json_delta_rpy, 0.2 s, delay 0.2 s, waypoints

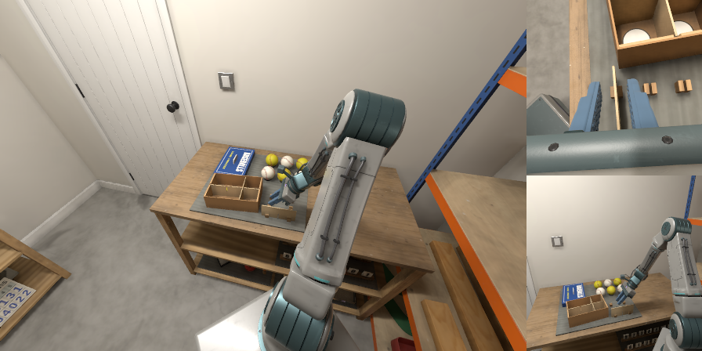R 461 -176 129, 42 48 -77, 75 -66 0, 26. Base. Head -28 42. Camera -3 112 758, 66 -34 -67, -46 -89 0

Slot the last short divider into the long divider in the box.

{"arm": {"position": {"x": -0.3, "y": -0.4, "z": -8.8}, "rotation": {"roll": 0.0, "pitch": 0.2, "yaw": -0.6}, "grip": 0.23}, "base": {"forward": 0.1, "left": 0.0, "turn_left": 0.0}, "head": {"pan": 0.3, "tilt": 0.1}}
